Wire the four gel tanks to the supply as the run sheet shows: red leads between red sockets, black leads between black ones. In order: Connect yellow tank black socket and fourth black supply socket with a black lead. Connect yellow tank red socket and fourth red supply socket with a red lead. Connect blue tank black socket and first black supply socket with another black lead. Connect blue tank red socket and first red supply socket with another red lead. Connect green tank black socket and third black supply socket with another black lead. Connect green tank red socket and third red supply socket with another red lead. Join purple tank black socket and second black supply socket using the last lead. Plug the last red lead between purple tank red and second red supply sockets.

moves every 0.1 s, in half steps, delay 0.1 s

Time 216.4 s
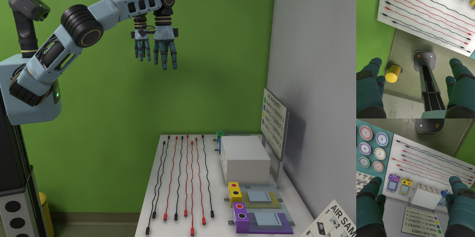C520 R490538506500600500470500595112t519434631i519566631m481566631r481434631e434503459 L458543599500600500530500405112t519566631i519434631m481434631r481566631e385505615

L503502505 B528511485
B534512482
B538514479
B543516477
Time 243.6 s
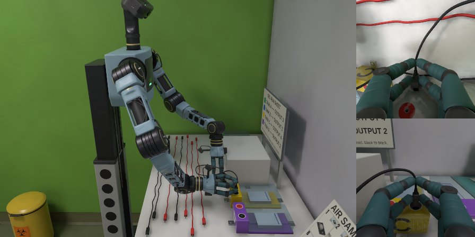C520 R558666497600503496496498400000t519492630i519507630m481513631r481487630e477600466 L546677542502596471508529595000t519508629i519494629m481488630r481513630e494607613

Rt500494501i500508501r500495501 Lt500505501i500492501m500495501
Rt500500501i500502501m500501501r500499501 Lt500501500i500498500m500499500r500501500
R494498501m500499500 L500496502
R474494500i500499500m500499500r500501500 L493478503
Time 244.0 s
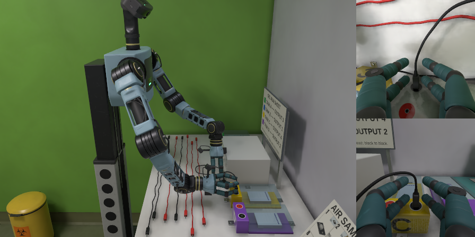C520 R558665497600503496496498400022t519481631i519519631m481519631r481481631e477600466 L546677542502596471508529595021t519518631i519481631m481481631r481518631e494607613

R449490501500498502500 L489456509
R434488499495494507500e479476461 L479434519500496500500
R430488496492486515500 L473420535500490502500
R439490491487478522500 L466420558499482504500
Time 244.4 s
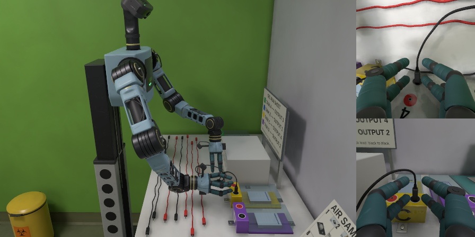C520 R550664497600506498498496400020t519482631i519518631m481518631r481482631e474598463 L544670543502596471507529595021t519518631i519482631m481482631r481518631e493609616

R452494485482472528500 L461430579499474506500
R467498479480468529500 L457450601501468506500
R479502475479468531500 L458468613501464508500
R486504472479466533500 L461482620501462508500e432512583
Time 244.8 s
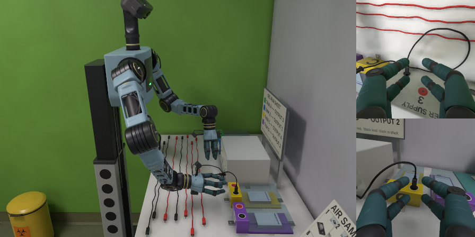C520 R543664495597521511513488402020t519482631i519518631m481518631r481482631e471589454 L538660555504596471493530595020t519518631i519482631m481482631r481518631e487612628

R492504471479466533500 L465490620501458510500
R494504473479466531500 L471496617503458510500
R491504475477466531500 L478498610503456510500
R491502479477466531500 L487498605503456508500
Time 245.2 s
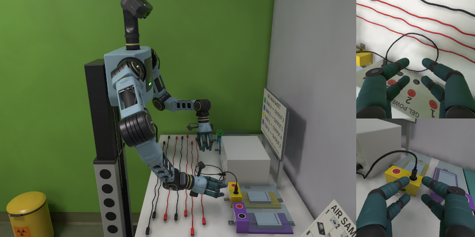C520 R542665491589539525534481408020t519482631i519518631m481518631r481482631e469579447 L533658574505596472470529591020t519518631i519482631m481482631r481518631e476614641

R491500480477464531500 L492498600505456509500
R488500482477464531500 L497498594505456511500
R488498482475464531500 L499498591505458511500
R486498482476464529500 L502500589505458511500
